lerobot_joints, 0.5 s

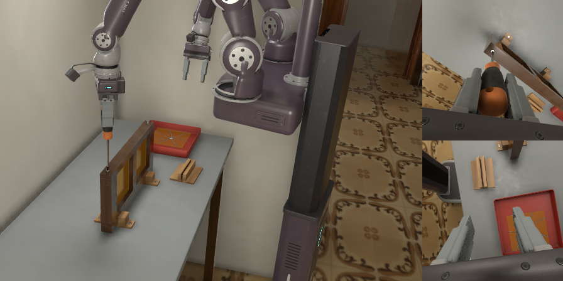R joints 27 40 17 101 30 41 25, 387 -272 313, -8 42 -91, 98 19 0, 57. L joints 22 15 31 106 0 27 -163, 373 318 369, 0 0 -100, 63 -77 0, 33. Torso joints 937. Base. Camera -326 1354 928, 32 -84 -44, -92 -39 8
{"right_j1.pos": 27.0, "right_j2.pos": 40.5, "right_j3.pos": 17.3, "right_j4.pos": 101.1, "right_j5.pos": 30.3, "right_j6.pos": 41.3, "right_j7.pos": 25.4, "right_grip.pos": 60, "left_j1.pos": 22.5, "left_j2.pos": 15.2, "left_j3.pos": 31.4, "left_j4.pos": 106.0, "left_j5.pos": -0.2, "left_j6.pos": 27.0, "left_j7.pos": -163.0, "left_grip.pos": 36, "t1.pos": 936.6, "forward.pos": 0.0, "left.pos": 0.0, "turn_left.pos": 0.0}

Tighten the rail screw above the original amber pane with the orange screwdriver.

{"right_j1.pos": 27.0, "right_j2.pos": 40.4, "right_j3.pos": 17.3, "right_j4.pos": 101.2, "right_j5.pos": 30.4, "right_j6.pos": 41.2, "right_j7.pos": 25.3, "right_grip.pos": 60, "left_j1.pos": 22.6, "left_j2.pos": 14.3, "left_j3.pos": 31.2, "left_j4.pos": 106.4, "left_j5.pos": 0.3, "left_j6.pos": 27.6, "left_j7.pos": -126.4, "left_grip.pos": 0, "t1.pos": 936.6, "forward.pos": 0.1, "left.pos": -0.1, "turn_left.pos": 0.0}
